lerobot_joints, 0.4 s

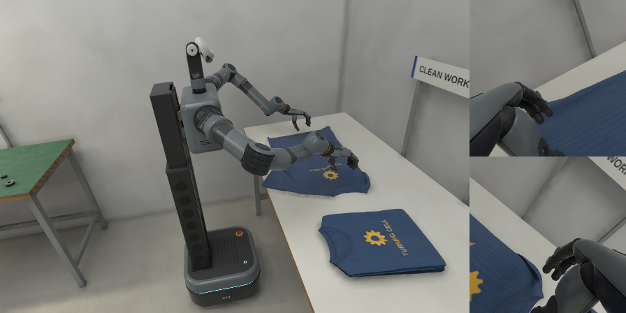R joints 45 79 -69 114 21 -42 79, 626 -259 929, 23 2 -97, 97 3 23, 52, tips 17 12 124, 27 81 124, 6 81 125, -16 81 121. L joints 69 81 -105 105 -10 -21 128, 628 257 901, 27 -21 -94, -96 -2 -27, 52, tips 17 -12 124, 27 -81 125, 6 -81 125, -16 -81 121. Torso joints 662. Base. Camera 75 -1249 1655, 7 86 -51, 98 -14 -11
{"right_j1.pos": 45.2, "right_j2.pos": 78.8, "right_j3.pos": -68.5, "right_j4.pos": 114.1, "right_j5.pos": 20.9, "right_j6.pos": -41.9, "right_j7.pos": 79.3, "right_grip.pos": 54, "right_thumb_x.pos": 16.6, "right_thumb_y.pos": 12.4, "right_thumb_z.pos": 123.6, "right_index_x.pos": 26.7, "right_index_y.pos": 81.1, "right_index_z.pos": 124.3, "right_middle_x.pos": 5.6, "right_middle_y.pos": 81.2, "right_middle_z.pos": 124.8, "right_ring_x.pos": -15.7, "right_ring_y.pos": 81.3, "right_ring_z.pos": 121.3, "left_j1.pos": 68.9, "left_j2.pos": 81.4, "left_j3.pos": -104.8, "left_j4.pos": 104.7, "left_j5.pos": -9.7, "left_j6.pos": -21.4, "left_j7.pos": 127.7, "left_grip.pos": 55, "left_thumb_x.pos": 16.9, "left_thumb_y.pos": -12.2, "left_thumb_z.pos": 124.0, "left_index_x.pos": 26.7, "left_index_y.pos": -81.1, "left_index_z.pos": 124.9, "left_middle_x.pos": 5.6, "left_middle_y.pos": -81.1, "left_middle_z.pos": 124.6, "left_ring_x.pos": -15.6, "left_ring_y.pos": -81.1, "left_ring_z.pos": 120.9, "t1.pos": 662.2, "forward.pos": 0.0, "left.pos": 0.0, "turn_left.pos": 0.0}

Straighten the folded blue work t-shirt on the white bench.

{"right_j1.pos": 45.2, "right_j2.pos": 78.8, "right_j3.pos": -68.6, "right_j4.pos": 114.1, "right_j5.pos": 20.8, "right_j6.pos": -41.9, "right_j7.pos": 79.4, "right_grip.pos": 54, "right_thumb_x.pos": 16.8, "right_thumb_y.pos": 12.0, "right_thumb_z.pos": 123.2, "right_index_x.pos": 27.1, "right_index_y.pos": 80.9, "right_index_z.pos": 124.6, "right_middle_x.pos": 5.6, "right_middle_y.pos": 81.1, "right_middle_z.pos": 125.5, "right_ring_x.pos": -16.0, "right_ring_y.pos": 81.5, "right_ring_z.pos": 121.4, "left_j1.pos": 47.8, "left_j2.pos": 85.6, "left_j3.pos": -81.6, "left_j4.pos": 113.6, "left_j5.pos": 5.1, "left_j6.pos": -29.7, "left_j7.pos": 107.7, "left_grip.pos": 55, "left_thumb_x.pos": 17.0, "left_thumb_y.pos": -11.7, "left_thumb_z.pos": 123.5, "left_index_x.pos": 26.7, "left_index_y.pos": -80.7, "left_index_z.pos": 125.2, "left_middle_x.pos": 5.6, "left_middle_y.pos": -81.7, "left_middle_z.pos": 124.7, "left_ring_x.pos": -16.1, "left_ring_y.pos": -81.6, "left_ring_z.pos": 120.8, "t1.pos": 662.3, "forward.pos": 0.0, "left.pos": 0.0, "turn_left.pos": 0.0}
